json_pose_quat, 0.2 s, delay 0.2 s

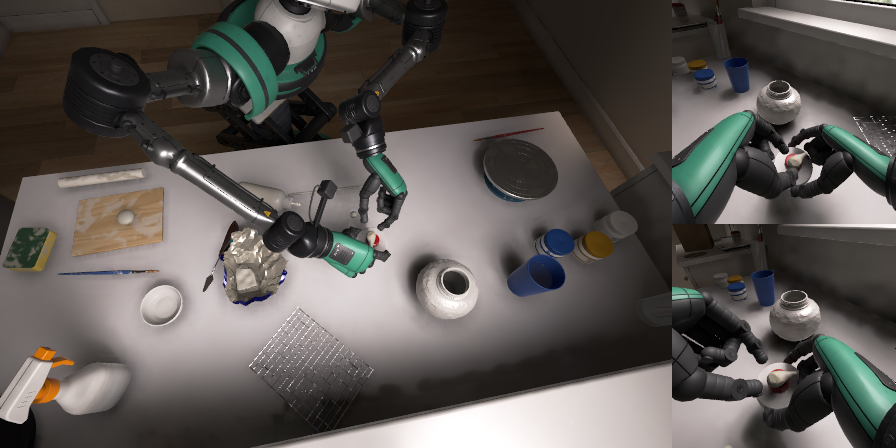R 574 -314 64, 5 64 -76, 100 -8 0, 43, tips 15 8 125, 15 87 125, 6 46 62, -10 43 56, -22 41 51. L 559 -292 117, 10 -61 -79, -98 -18 2, 10, tips 15 -29 124, 15 -65 125, 7 -43 74, -10 -40 66, -21 -39 59. Camera 650 -579 708, -23 36 -90, 82 57 2
{"right": {"position": [0.574, -0.314, 0.064], "rotation": [0.232, -0.690, -0.637, -0.253], "gripper": 0.043, "thumb": [0.015, 0.008, 0.125], "index": [0.015, 0.087, 0.125], "middle": [0.006, 0.046, 0.062], "ring": [-0.010, 0.043, 0.056], "little": [-0.022, 0.041, 0.051]}, "left": {"position": [0.559, -0.292, 0.117], "rotation": [0.217, 0.730, -0.601, 0.243], "gripper": 0.010, "thumb": [0.015, -0.029, 0.124], "index": [0.015, -0.065, 0.125], "middle": [0.007, -0.043, 0.074], "ring": [-0.010, -0.040, 0.066], "little": [-0.021, -0.039, 0.059]}}

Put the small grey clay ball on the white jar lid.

{"right": {"gripper": 0.028, "thumb": [0.015, 0.017, 0.124], "index": [0.016, 0.078, 0.125], "little": [-0.021, 0.041, 0.052]}, "left": {"position": [0.511, -0.260, 0.065], "rotation": [0.230, 0.658, -0.688, 0.201], "gripper": 0.013, "thumb": [0.015, -0.027, 0.125], "index": [0.015, -0.066, 0.126], "middle": [0.006, -0.043, 0.074], "ring": [-0.010, -0.040, 0.067], "little": [-0.021, -0.039, 0.060]}}
